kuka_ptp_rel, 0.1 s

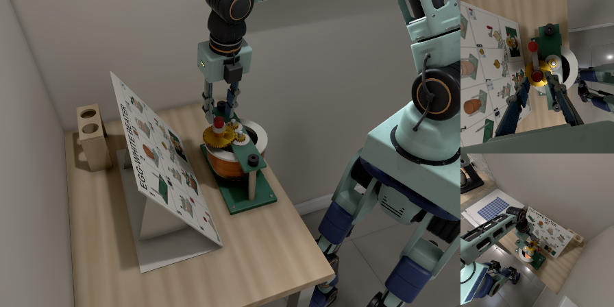R joints -80 -38 -104 108 -51 68 -82, 340 -355 232, -3 -17 -99, -97 23 -1, 39. Torso joints 423. Base. Camera 774 192 758, -47 -55 -69, -76 65 0

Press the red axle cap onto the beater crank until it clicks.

PTP_REL {A1 0.36, A2 1.66, A3 1.86, A4 0.47, A5 1.58, A6 0.90, A7 0.74}
GRIP(45.3)
